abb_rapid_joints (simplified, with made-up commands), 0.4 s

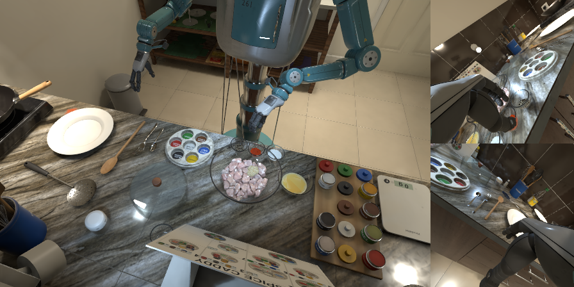R joints -13 41 7 109 35 -57 9, 382 -405 103, 0 0 -100, 100 0 0, 96, tips 15 -12 123, 21 106 124, 4 106 125. L joints 5 39 -47 115 -14 -46 56, 404 151 93, 31 -9 -94, -92 23 -33, 35, tips 15 -18 124, 24 -67 126, 6 -68 125. Torso joints 496. Base. Camera 1050 316 796, -55 -30 -78, -47 88 -1
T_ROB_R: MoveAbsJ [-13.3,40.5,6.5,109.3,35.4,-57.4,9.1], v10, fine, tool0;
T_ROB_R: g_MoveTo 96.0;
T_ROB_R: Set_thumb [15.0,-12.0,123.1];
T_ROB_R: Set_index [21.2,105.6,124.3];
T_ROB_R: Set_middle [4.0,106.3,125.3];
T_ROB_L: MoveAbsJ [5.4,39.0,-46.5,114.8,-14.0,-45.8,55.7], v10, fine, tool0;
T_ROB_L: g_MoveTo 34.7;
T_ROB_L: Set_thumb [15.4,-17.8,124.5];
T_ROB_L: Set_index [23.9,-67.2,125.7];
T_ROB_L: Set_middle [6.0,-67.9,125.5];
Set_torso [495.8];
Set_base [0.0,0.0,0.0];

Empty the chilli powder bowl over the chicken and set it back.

T_ROB_R: MoveAbsJ [-13.3,40.5,6.5,109.3,35.3,-57.5,9.1], v10, fine, tool0;
T_ROB_L: MoveAbsJ [-2.9,43.7,-38.9,107.5,-24.0,-23.8,62.3], v150, fine, tool0;
T_ROB_L: g_MoveTo 13.2;
T_ROB_L: Set_thumb [15.9,-31.2,123.0];
T_ROB_L: Set_index [23.4,-62.3,124.7];
T_ROB_L: Set_middle [6.0,-62.1,123.9];
Set_base [0.0,0.3,0.0];
